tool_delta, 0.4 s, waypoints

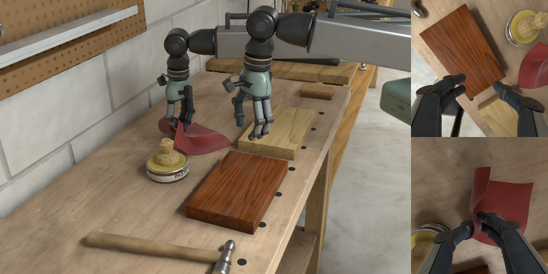R -102 551 1111, -5 100 4, 67 1 75, 0, tips 0 -8 146, 12 3 147, -12 4 147. L 76 462 906, -13 99 2, -49 -8 87, 48, tips 0 33 146, 12 -32 147, -12 -32 147. Camera 615, -2 47 88, 100 5 0

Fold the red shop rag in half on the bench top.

R498509495526504490500t500513494i500489494m500491496 L500500500500500500501t500500500m500500500
